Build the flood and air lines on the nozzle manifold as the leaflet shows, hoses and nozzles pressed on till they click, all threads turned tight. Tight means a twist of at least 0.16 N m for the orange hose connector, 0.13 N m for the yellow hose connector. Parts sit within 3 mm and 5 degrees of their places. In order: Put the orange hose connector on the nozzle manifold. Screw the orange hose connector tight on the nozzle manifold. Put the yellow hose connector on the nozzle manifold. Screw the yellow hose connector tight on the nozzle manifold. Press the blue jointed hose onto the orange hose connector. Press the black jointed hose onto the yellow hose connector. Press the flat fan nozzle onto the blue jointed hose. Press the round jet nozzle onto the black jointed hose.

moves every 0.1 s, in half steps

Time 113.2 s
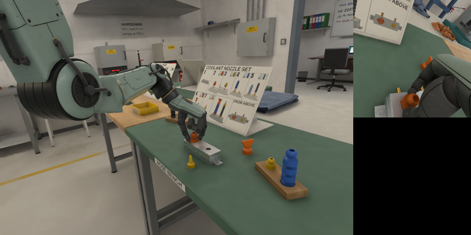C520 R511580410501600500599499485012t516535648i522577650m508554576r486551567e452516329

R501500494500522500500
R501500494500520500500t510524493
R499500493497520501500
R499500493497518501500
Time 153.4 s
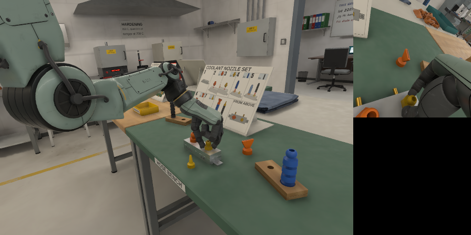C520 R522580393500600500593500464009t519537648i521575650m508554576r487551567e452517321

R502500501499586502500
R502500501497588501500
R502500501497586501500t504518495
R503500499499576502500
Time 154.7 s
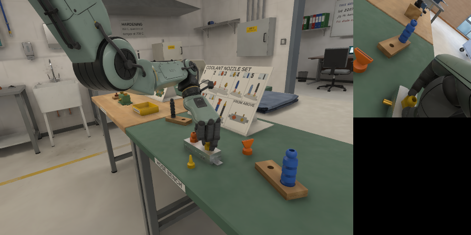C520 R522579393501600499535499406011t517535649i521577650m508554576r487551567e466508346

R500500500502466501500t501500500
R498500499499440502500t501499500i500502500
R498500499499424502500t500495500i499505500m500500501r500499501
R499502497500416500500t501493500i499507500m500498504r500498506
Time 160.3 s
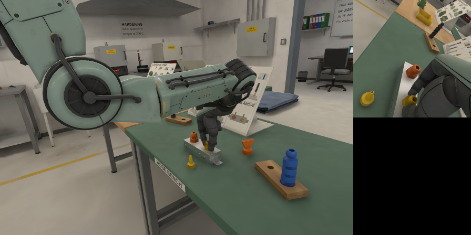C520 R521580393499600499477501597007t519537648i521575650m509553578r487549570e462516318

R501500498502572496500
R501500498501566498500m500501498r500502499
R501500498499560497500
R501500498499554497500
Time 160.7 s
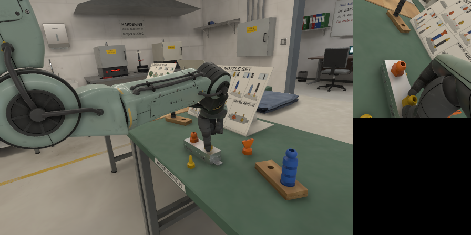C520 R521580393499600500528501596008t519537648i521575650m509554576r487551568e450518311

R501500498499552497500
R501500498499552497500
R501500498499550497500
R502500496498548499500
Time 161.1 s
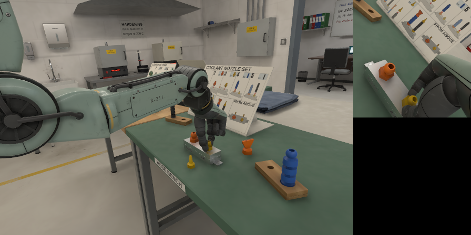C520 R521580393499600500559500580008t519537648i521575650m509554575r487552568e444519307

R502500496498548499500
R501500498498548499500
R501500498498548499500
R502500496498550499500
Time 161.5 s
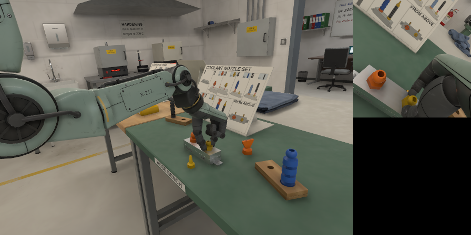C520 R522580393500600500587500549008t520537648i521575650m509554575r487552568e444519307

R501500498498550499500
R501500498498552499500
R500500496500556500500
R500500496499552502500t505523492r500500499
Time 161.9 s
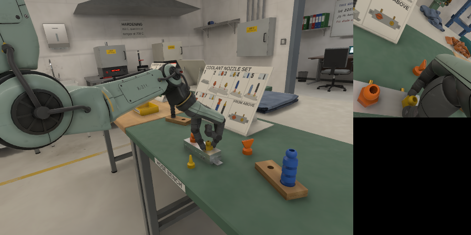C520 R522580393501600500599499517008t518537648i521575650m509554575r487552568e447518311

R500500496497542501500
R500500496497534501500
R499498493497530501500t509524492i504478492
R499500493497526501500
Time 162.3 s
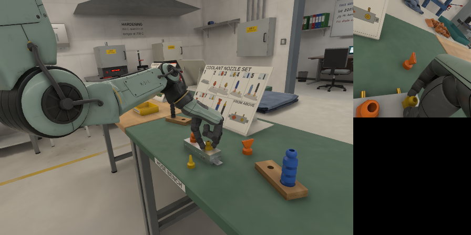C520 R522580393501600500599499484008t515536648i521574650m509554575r487552567e450518317

R499500493499522502500
R498500495499520502500
R498498495497520501500
R498498495497518501500
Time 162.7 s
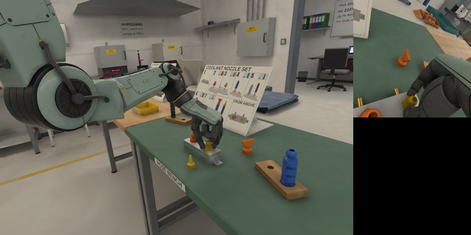C520 R522580393501600500596499471008t515536648i523574650m509554575r487552567e452517321

R499500493499514502500t512524492
R497500492499512502500
R497498492499512502500
hold
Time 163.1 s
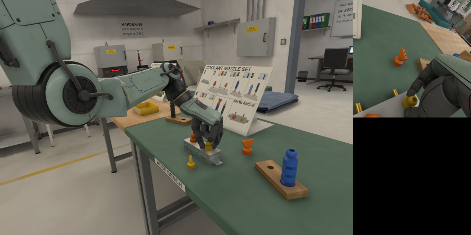C520 R522580393501600500592499461008t514536648i523573650m509554575r487552567e453517324

R496500494498506504500t515525492i501479492
R496500494499506502500
hold
Rt517525492i502480493
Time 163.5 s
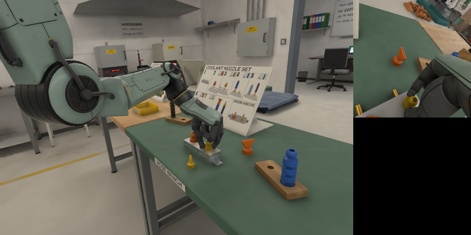C520 R522580393501600501591499459008t514536648i523573650m509554575r487552567e453517324

hold
Rt514522494i501483494
Rt507509498i500493498
Rt499500500i499500500
R497498492t500499500i500501500
R496498494497500501500
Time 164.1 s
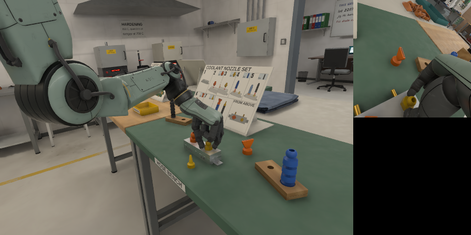C520 R522579393501600500591499459011t513534648i523576650m509554575r487552567e453517324

R497478496t500500499i499500500
R498450499t500498499i499501499
R505428494t501494500i499505499m500499503r500499502
R517420484500498500500t503492501i498509500m500499507r500499506
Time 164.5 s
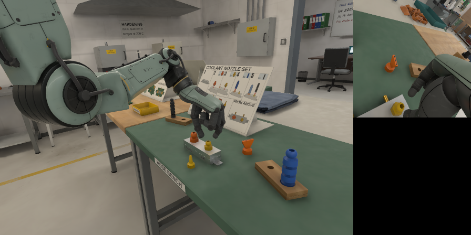C520 R523567391501600500591499459015t514531648i522579649m509553577r487551568e453517324

R539438461500496500500t504491501i498511500m499501508r500499506
R560466441497496501500t504494501m499500507r500499507
R570482430498496499500m500500507r500499506
R573486429t502499500m500499505r500499505
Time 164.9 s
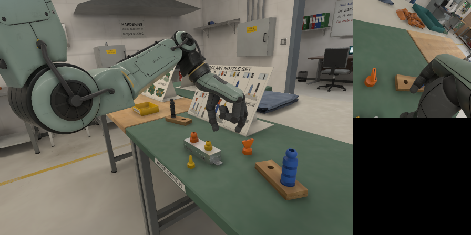C520 R536560378501600499593499462027t518524649i520588650m508553587r487549577e454517320

R571488428499496497500m500499504r500499504
R571486428m500500502
R574486427499496497500
R573488429499496497500
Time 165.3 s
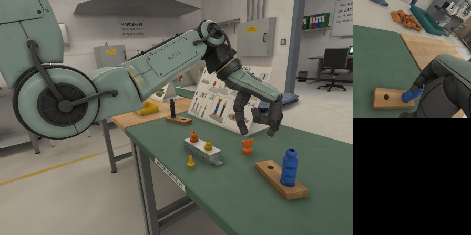C520 R552557362501600499594499465027t519524649i520588650m508552589r487549580e455518316

R566488434
R560488442499498497500
R546492456
R531496469499498497500
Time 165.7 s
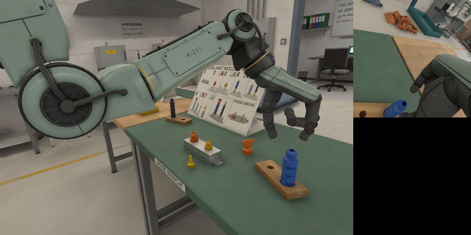C520 R563555351501600499594498466027t519524649i520588650m508552589r487549580e459517316

R515498483
R504498496
hold
hold
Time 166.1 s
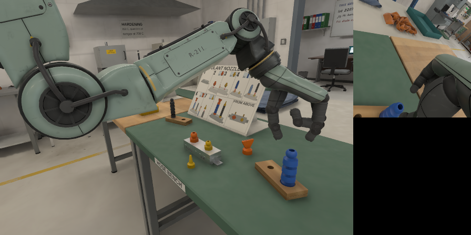C520 R565554349502600499594497467027t519524649i520588650m508552589r487549580e460517315

R502526501
R502550501
R500552500
R500544500
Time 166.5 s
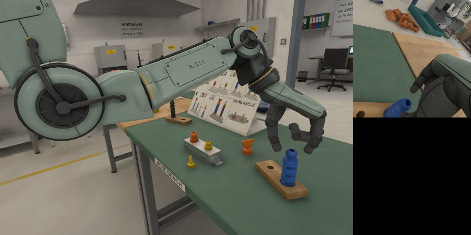C520 R565564349502600499594498467027t519524649i520588650m508552589r487549580e459517315

R500532500
R498520499
hold
R500502500
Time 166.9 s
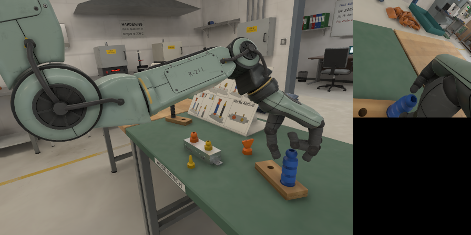C520 R565567349503600499594497467027t519524649i520588650m508552589r487549580e458517315

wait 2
Rt500502500
Rt500505500i500496500
hold
Rt500504500
Rt500504500i500496500
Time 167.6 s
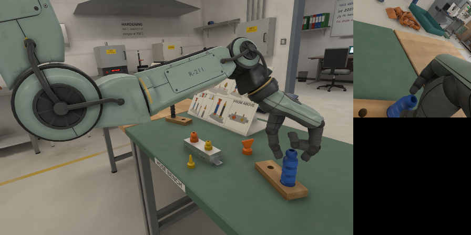C520 R565567349503600499594497467020t519529649i520585650m508552589r487549580e458517315

hold
Rt500504500i500496500
Rt500504500i500496500
Rt500504500i500496500
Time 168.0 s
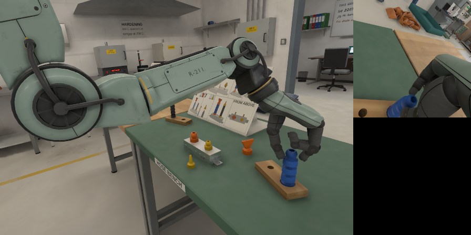C520 R565567349503600499594497467013t520534649i520580650m508552589r487549580e458517315

Rt500504500i500496500
Rt500504500i501496500
Rt500504500i501496500
Rt500498500i501496500
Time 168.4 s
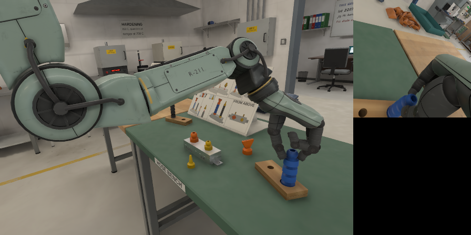C520 R565567349503600499594497467009t520537649i521577650m508552589r487549580e458517315

Rt500505499i500495499m500500499r500500499
Rt500507498m500500497r500500497
R500494500t501510498i500495499m500500496r500500496
R500484500t501509498i501494498m500500496
